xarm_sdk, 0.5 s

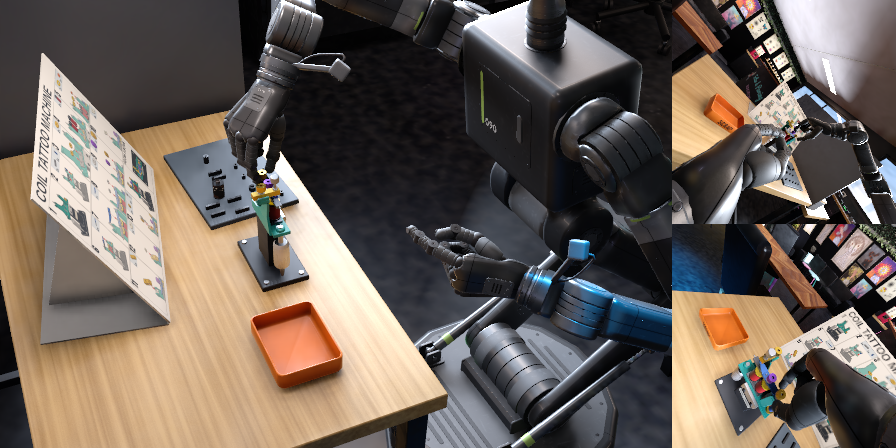R 540 -24 1017, 0 -1 -100, 89 46 -1, 8, tips 14 31 124, 16 63 126, 7 44 68, -10 41 61, -22 40 55. L 334 199 996, 0 -99 13, -100 0 -2, 0, tips 33 -78 95, 29 -110 121, 6 -40 64, -10 -38 59, -22 -38 54. Base. Camera 916 1039 1798, -34 -71 -62, -90 43 0
right.set_servo_cartesian([539.8, -24.5, 1016.7, -179.6, 0.4, 117.6])
right.set_gripper_position(67)
right.move_thumb(14.4, 30.7, 124.1)
right.move_index(15.7, 62.9, 125.6)
right.move_middle(6.6, 43.8, 67.9)
right.move_ring(-9.5, 41.0, 61.0)
right.move_little(-21.8, 39.7, 55.2)
left.set_servo_cartesian([334.5, 198.8, 996.2, -6.4, -82.2, 96.5])
left.set_gripper_position(0)
left.move_thumb(33.0, -77.7, 94.5)
left.move_index(28.7, -109.9, 121.4)
left.move_middle(5.6, -39.9, 64.4)
left.move_ring(-9.7, -37.8, 58.9)
left.move_little(-22.2, -37.6, 54.4)
base.move(0.0, 0.0, 0.0)

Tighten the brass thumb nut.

right.set_servo_cartesian([541.1, -24.3, 1016.6, -180.1, -0.2, 132.2])
right.set_gripper_position(17)
right.move_thumb(14.9, 33.5, 124.1)
right.move_index(15.7, 57.9, 125.6)
right.move_middle(6.6, 43.8, 73.9)
right.move_ring(-9.5, 40.0, 66.0)
right.move_little(-20.8, 38.7, 59.2)
left.set_servo_cartesian([335.2, 198.7, 996.3, -6.2, -82.2, 96.3])
left.move_thumb(33.0, -77.6, 95.1)
left.move_index(28.3, -109.8, 121.4)
left.move_middle(5.6, -40.0, 64.3)
left.move_ring(-9.7, -37.1, 58.9)
left.move_little(-22.0, -38.0, 54.1)
base.move(0.0, -0.1, 0.0)
